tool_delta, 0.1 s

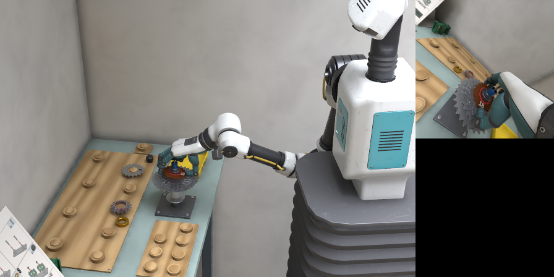R -91 1086 1584, -25 96 10, -97 -25 5, 66, tips 17 15 108, 22 97 125, 4 94 125, -10 40 66, -21 39 60. Base. Camera 1208, 0 52 85, 100 0 0

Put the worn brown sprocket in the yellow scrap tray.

R500501500500500500484t499502500i499497500m501491500l500500500 B500500500
